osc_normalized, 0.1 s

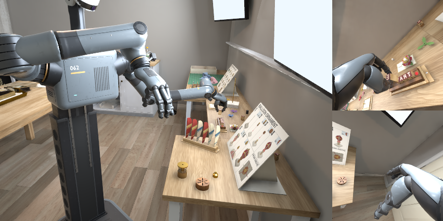R 504 38 383, 0 0 -100, 100 0 0, 96, tips 17 -13 122, 29 106 123, 6 107 125, -18 107 121. L 262 820 130, -18 27 -95, -60 -79 -12, 5, tips 17 -32 123, 25 -62 125, 6 -45 63, -14 -43 56. Base. Camera 1040 -440 632, -67 66 -34, 69 72 2

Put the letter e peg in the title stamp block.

[0.000, 0.000, 0.000, 0.000, 0.000, 0.000, -1.00, 0.000, 0.000, 0.000, 0.000, 0.000, 0.000, 0.000, 0.000, 0.000, 0.000, 0.000, 0.000, -0.034, 0.087, -0.057, -0.004, -0.003, -0.005, 1.00, 0.000, 0.000, 0.000, 0.000, 0.000, 0.000, 0.000, 0.000, 0.000, 0.000, 0.000, 0.000, 0.000, 0.000, 0.000]
